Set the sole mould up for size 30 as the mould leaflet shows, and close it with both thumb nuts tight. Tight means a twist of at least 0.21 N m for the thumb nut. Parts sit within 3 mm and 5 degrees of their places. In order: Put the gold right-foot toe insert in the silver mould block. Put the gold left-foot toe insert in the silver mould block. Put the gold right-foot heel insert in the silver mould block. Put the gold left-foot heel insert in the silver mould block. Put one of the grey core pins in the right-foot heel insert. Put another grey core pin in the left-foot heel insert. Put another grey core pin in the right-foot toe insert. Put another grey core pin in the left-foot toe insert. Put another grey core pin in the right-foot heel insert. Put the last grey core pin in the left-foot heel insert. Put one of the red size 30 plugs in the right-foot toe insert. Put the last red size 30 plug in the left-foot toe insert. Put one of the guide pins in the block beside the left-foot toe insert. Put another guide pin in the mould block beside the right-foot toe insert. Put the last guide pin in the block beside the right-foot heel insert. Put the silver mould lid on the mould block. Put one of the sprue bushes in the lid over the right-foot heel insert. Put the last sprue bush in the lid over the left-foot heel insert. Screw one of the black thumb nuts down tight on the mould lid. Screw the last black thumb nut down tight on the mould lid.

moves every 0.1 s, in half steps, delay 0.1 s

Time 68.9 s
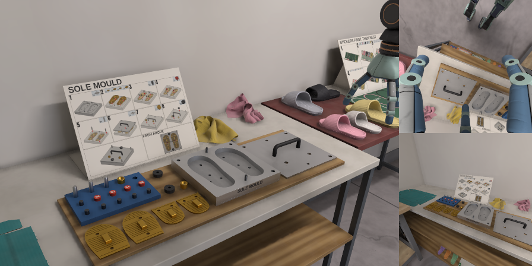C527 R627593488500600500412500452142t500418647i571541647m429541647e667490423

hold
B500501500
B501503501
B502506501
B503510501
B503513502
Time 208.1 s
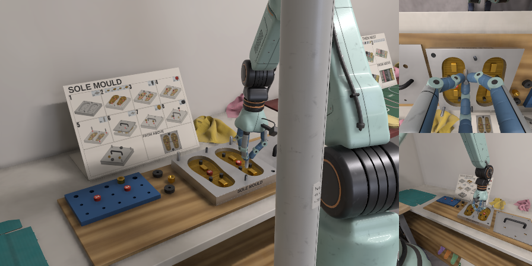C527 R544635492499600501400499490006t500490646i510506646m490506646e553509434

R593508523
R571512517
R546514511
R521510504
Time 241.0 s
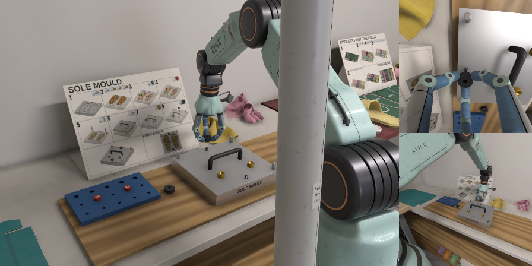C527 R511637524499600500517500401025t500479646i517510646m482510646e539534452

hold
R500502500
R501512497501498502500
R501520497
R501522497
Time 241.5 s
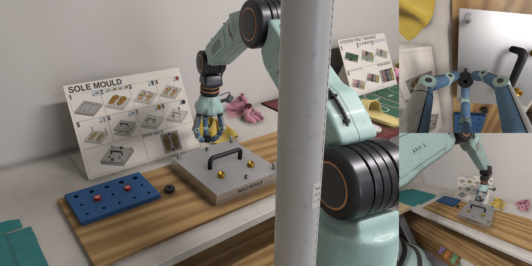C527 R511638524499600501517501401025t500479646i517510646m482510646e539534452

R499520498
R500514500
R500510500
R500508500
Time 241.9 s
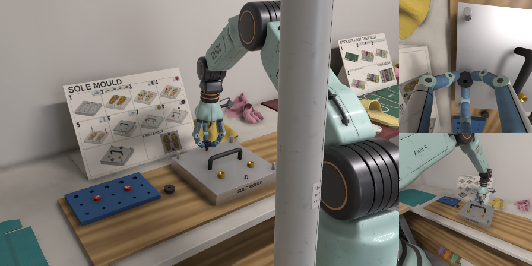C527 R511642523499600501517501402025t500479646i517510646m482510646e539536453

R500508500
R500510500
R500510500
hold
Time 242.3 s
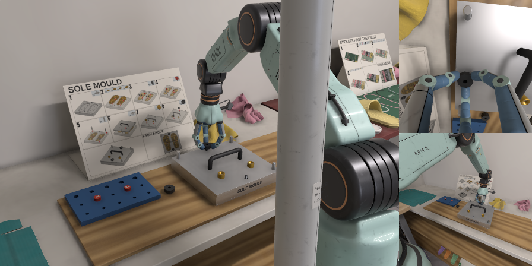C527 R511644523499600501517501402025t500479646i517510646m482510646e539537454

hold
R500502500501546502500
R500502500501594502500i486491493
R500500500498610501500
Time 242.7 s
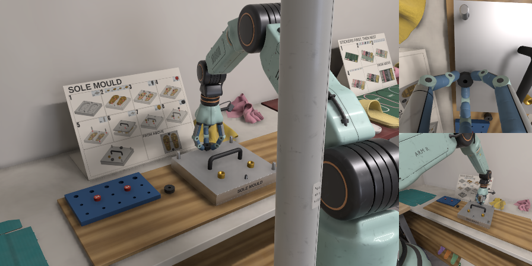C527 R511645523498600501504501400025t500479646i517510646m482511646e539537454

R500500500498610501500
R500502500498612501500
R500500500498610501500
R500500500498612501500
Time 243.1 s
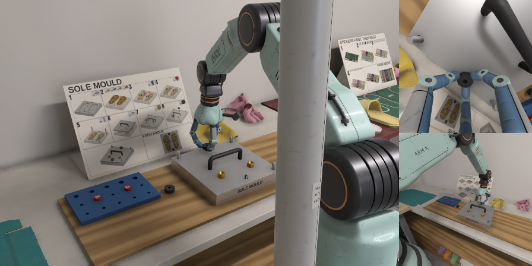C527 R511645523499600502429500429025t500479646i518509646m482511646e539537454

R500502500499612503500
R502500499499610503500
R502500499498612501500i485493493m514488492
R500500500498612501500
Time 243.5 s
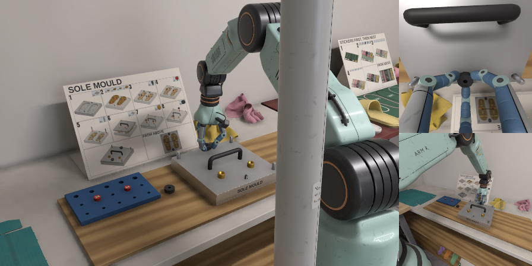C527 R511645523498600502400498505025t500479646i518509646m482511646e539536454

R500500500499612503500
R502500499499612503500
R502500499498612501500
R502500499498612501500
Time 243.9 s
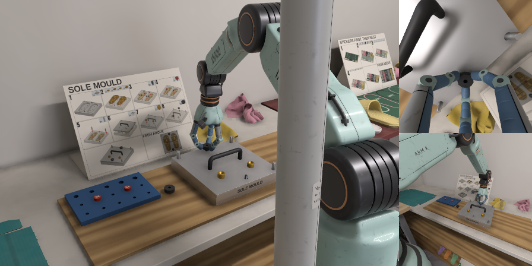C527 R511645523498600502436498577025t500479646i518510646m482511646e539537454

R502500499499610503500
R502500499499612503500
R502500499498612501500
R502500499498612501500
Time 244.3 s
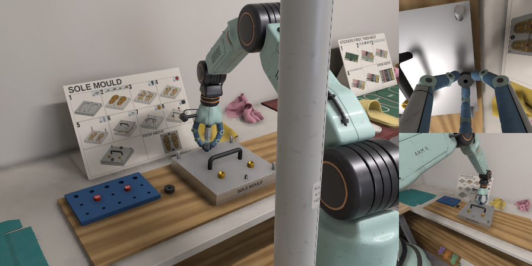C527 R511645523498600502514499599025t500479646i518510646m482511646e539537454

R502500499498612501500
R502500499498610501500i484493492m513487492
R502500499498612501500
R502500499499612503500
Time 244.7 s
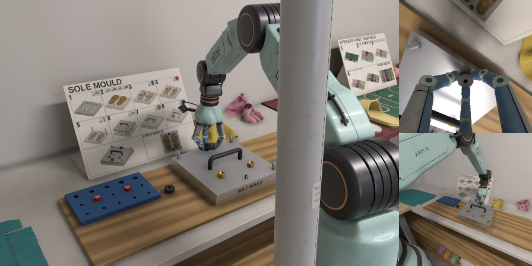C527 R511645523499600501583500556025t500479646i518510646m482511646e539537454

R502500499501612502500
R501500497498612501500
R501500497498610501500t500510496i488495495m510491495
R499500498498610501500t500503499i496498499m504497499
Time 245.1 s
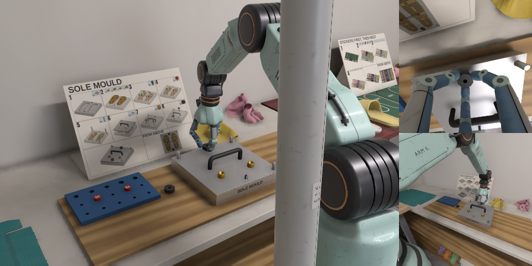C527 R511645523498600501597502476025t500479646i518510646m482510646e539537454

R499500498498602501500t500499500i501501500m499501500
R499500498498562501500t500497500i503502500m497502500
R499502498500512500500t500497500
R500502500502454499500i502502500
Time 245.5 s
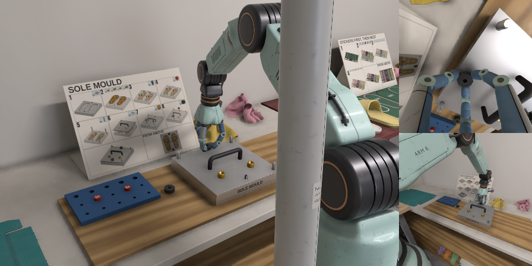C527 R511645523498600501561502420030t500476647i520510646m481512646e539537454

R500500500502410499500
R500500500502392499500i502501500m499501500
R500500500501390497500m499501500
R500500500501390497500t500499500i501501500
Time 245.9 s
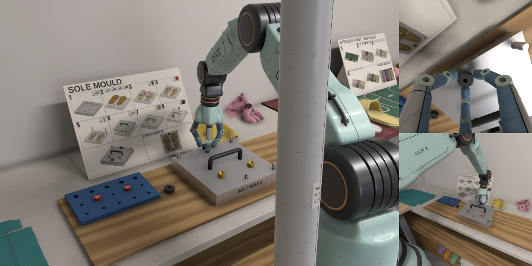C527 R511645523498600502593502463034t500474647i522512646m479512646e539537454

R500500500502390499500m499500500
R500500500502390499500m499500500
R500500500500390500500
R500500500500388500500
